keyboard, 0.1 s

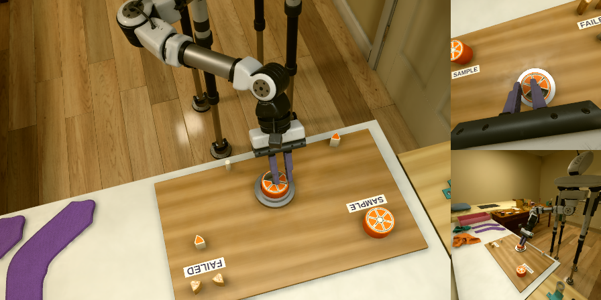R 56 890 461, 11 84 -52, -98 -1 -21, 19. Camera 963, -7 85 52, 100 8 0

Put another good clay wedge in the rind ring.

> f1 x1
